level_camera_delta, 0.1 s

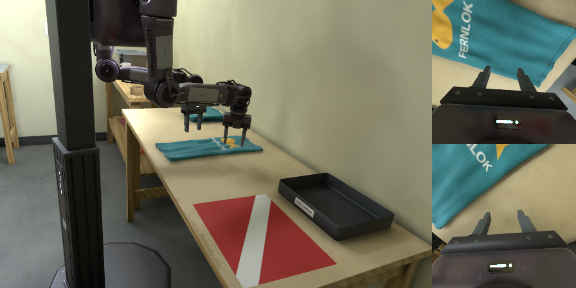R 114 455 1235, -3 100 6, 100 3 -5, 60. L -65 456 1373, 2 100 -3, -75 0 -66, 60. Base. Camera 1346, 3 36 93, 100 -9 0

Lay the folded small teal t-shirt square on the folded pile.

R483503516500484499500 L511503514500507500500 B500500500
